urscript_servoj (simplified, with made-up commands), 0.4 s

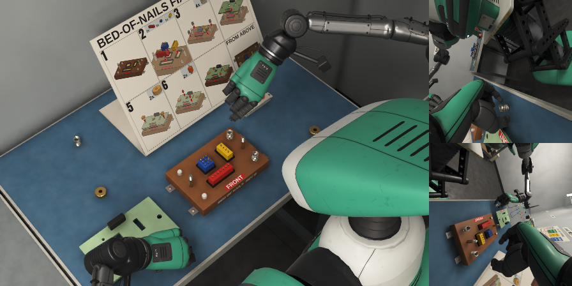R joints 105 71 -91 113 126 -59 -85, 463 -159 142, 41 19 -89, -35 94 4, 21, tips 15 22 124, 15 73 125, 6 43 74, -10 40 66, -21 39 59. L joints 76 78 -81 125 122 -59 -107, 359 153 19, 32 -31 -89, 65 76 -3, 19, tips 15 -23 124, 15 -70 125, 6 -44 75, -10 -40 66, -21 -39 60. Torso joints 236. Camera -102 498 1156, 42 -43 -80, -73 -68 -1
right: servoj([1.8325, 1.2379, -1.5847, 1.9713, 2.2064, -1.0352, -1.4779])
right: rq_move(199)
right: set_thumb([0.015, 0.022, 0.124])
right: set_index([0.015, 0.073, 0.125])
right: set_middle([0.006, 0.043, 0.074])
right: set_ring([-0.010, 0.040, 0.066])
right: set_little([-0.021, 0.039, 0.059])
left: servoj([1.3337, 1.3682, -1.4208, 2.1799, 2.1278, -1.0322, -1.8721])
left: rq_move(205)
left: set_thumb([0.015, -0.023, 0.124])
left: set_index([0.015, -0.070, 0.125])
left: set_middle([0.006, -0.044, 0.075])
left: set_ring([-0.010, -0.040, 0.066])
left: set_little([-0.021, -0.039, 0.060])
set_torso([0.236])

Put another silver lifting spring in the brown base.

right: set_index([0.015, 0.072, 0.125])
right: set_ring([-0.010, 0.041, 0.065])
left: rq_move(238)
left: set_thumb([0.015, -0.032, 0.125])
left: set_index([0.015, -0.063, 0.125])
left: set_middle([0.005, -0.044, 0.074])
left: set_ring([-0.010, -0.040, 0.065])
